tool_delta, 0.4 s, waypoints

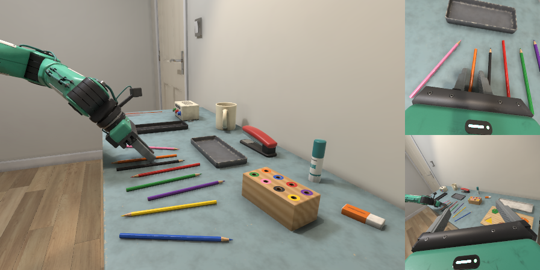R -46 -54 -6, 45 22 87, 88 7 -47, 110. L -142 255 627, 60 77 20, 31 0 -95, 27. Camera 1050, 0 30 95, 100 0 0

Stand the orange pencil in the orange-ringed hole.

R500500501499499499500 L500500500500500500473
